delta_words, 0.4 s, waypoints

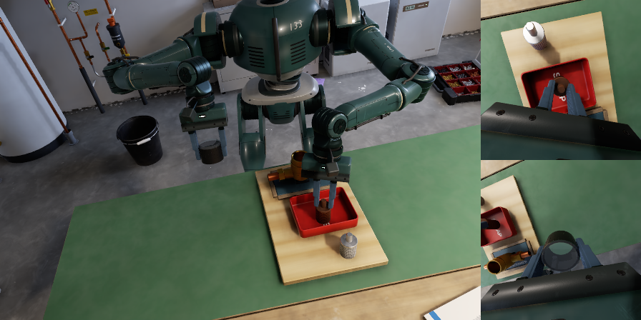R -157 575 675, 2 96 -29, -100 1 -4, 57. L 112 689 575, -9 95 -30, -95 0 30, 24. Base. Camera 777, -10 67 74, 99 14 0

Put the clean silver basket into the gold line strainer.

R right 0 tipaway 0 close 12 L right 2 up 33 near 5 tipaway 0 open 36 B500500500
